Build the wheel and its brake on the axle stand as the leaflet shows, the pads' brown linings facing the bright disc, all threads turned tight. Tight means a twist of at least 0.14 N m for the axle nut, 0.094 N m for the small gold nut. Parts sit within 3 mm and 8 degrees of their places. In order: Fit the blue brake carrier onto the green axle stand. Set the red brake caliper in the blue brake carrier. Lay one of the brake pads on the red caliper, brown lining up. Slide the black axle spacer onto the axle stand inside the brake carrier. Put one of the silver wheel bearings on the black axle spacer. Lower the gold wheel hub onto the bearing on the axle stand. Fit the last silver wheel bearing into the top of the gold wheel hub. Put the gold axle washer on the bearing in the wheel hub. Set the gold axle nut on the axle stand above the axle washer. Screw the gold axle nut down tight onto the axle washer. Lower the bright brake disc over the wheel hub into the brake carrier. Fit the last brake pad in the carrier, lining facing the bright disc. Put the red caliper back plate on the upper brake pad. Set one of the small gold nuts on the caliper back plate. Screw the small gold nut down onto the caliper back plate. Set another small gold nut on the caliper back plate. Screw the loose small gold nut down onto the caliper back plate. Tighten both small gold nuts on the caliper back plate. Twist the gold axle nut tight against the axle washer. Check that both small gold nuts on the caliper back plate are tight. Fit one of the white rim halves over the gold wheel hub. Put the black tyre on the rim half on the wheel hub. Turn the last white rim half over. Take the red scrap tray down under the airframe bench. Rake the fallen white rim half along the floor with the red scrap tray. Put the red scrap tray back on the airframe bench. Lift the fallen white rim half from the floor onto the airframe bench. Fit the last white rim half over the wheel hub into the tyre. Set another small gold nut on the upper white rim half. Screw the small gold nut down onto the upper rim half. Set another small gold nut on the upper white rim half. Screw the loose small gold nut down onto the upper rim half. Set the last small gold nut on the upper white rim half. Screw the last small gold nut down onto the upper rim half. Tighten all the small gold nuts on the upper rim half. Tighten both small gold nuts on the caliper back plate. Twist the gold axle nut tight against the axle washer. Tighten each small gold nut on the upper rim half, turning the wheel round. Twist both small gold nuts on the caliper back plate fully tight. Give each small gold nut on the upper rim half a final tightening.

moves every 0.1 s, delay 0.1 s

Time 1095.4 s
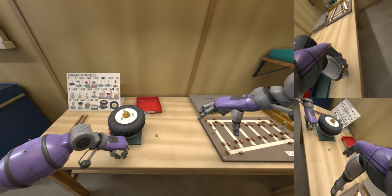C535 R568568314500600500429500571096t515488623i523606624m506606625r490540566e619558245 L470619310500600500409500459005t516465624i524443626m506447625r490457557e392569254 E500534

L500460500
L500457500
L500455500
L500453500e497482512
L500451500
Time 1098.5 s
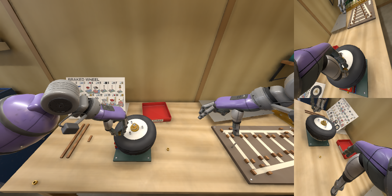C535 R568568314500600500429500571096t515488623i523606624m506606625r490540566e619558245 L475578313500600500417500444005t516464624i525443626m507446625r490458558e393557268 E500534

L517498510500481500500
L516498511501481500500
L517498511501481500500
L517498511500481500500i498505498m500502500
L517499511500480500500
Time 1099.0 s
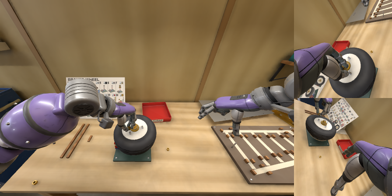C535 R568568314500600500429500571096t515488623i523606624m506606625r490540566e619558245 L483577319500600500441500420005t516464624i525443626m507446625r490458558e403560278 E500534

L516499511500481500500r500500499
L516499510500481500500t499492498
L516500510500481501500
L517502510501482501500
L513510509501485500500i499506498m499503498
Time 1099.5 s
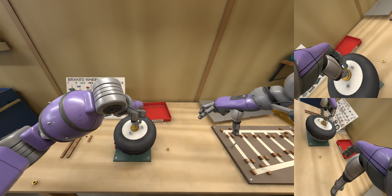C535 R568568314500600500429500571096t515488623i523606624m506606625r490540566e620558245 L492576324500600500472500404005t516464624i524443626m507446626r490458557e418561288 E500534

L509517506500489500500t499491497
L504513503r500499499
hold
hold
L500500500500500500500
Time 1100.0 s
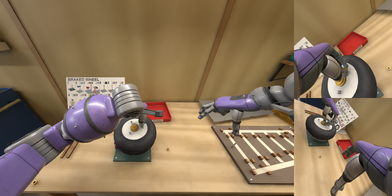C535 R568568314500600500429500571096t515488623i523606624m506606625r490540566e619558245 L496581327500600500488500401004t516464624i524443626m506446625r490457556e425564290 E500534

Lt500490497m500505498
Lt500488496i498507497m500506497
hold
hold
hold
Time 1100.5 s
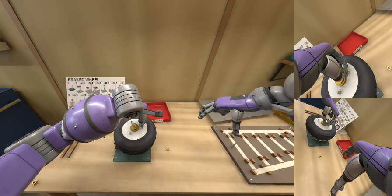C535 R568568314500600500429500571096t515488623i523606624m506606625r490540566e619558245 L496581327500600500488500401004t516463624i524443625m506447625r490457556e425564290 E500534

hold
L500500499
hold
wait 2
L499504500
L499508499500499499500
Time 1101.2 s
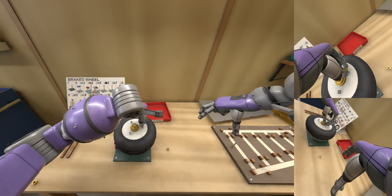C535 R568568314500600500429500571096t515488623i523606624m506606625r490540566e619558245 L496581327500600500488500401004t516463624i524443625m506447625r490457556e425564290 E500534

L499509499
L499506500
L500504500
hold
hold
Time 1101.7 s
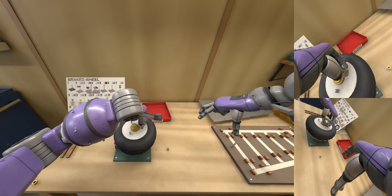C535 R568568314500600500429500571096t515488623i523606624m506606625r490540566e619558245 L496584327501600500489501401004t516464624i524444625m506447625r490457556e424565289 E500534

hold
L500501500
L499500500
hold
L499501501
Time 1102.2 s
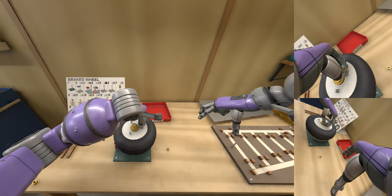C535 R568568314500600500429500571096t515488623i523606624m506606625r490540566e619558245 L496584327501600500489500401004t516464624i524443625m506447625r490457556e424565289 E500534

L499502500
hold
L500502499e498497501
L501501499e499497501
L501501499
